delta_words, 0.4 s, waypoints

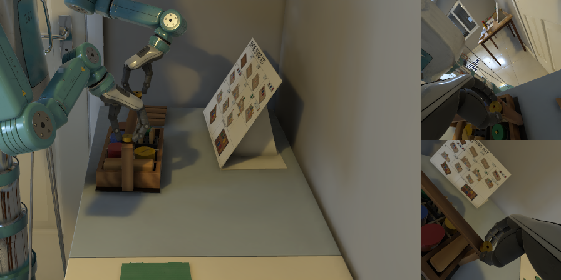R -172 640 1415, 0 100 0, 99 0 17, 23, tips 15 27 125, 24 65 125, 6 64 125. L -181 638 1728, 0 100 1, 87 0 49, 23, tips 14 -27 124, 24 -65 125, 7 -65 127. Base. Camera 800, 2 41 91, 100 -5 0

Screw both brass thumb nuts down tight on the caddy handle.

R down 1 ccw 44 open 3t500498499i500502500m500501500 L away 1 ccw 45 open 3t500503500i500499500m500500499 B500500500
